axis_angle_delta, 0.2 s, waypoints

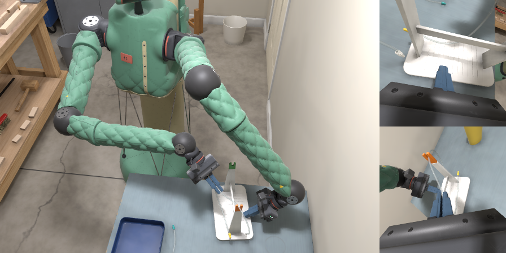R 691 549 159, 29 72 -63, 69 -61 -39, 3. L 682 665 28, 20 -66 -73, -95 -30 0, 0. Camera 1416 666 1245, -66 -21 -72, -29 96 0

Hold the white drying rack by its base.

right position: -0.3 -2.2 -1.6; rotation: -0.27 -0.67 0.69 8.3; gripper: 0.0
left position: -0.1 0.0 -0.2; rotation: 0.38 0.92 -0.01 0.3
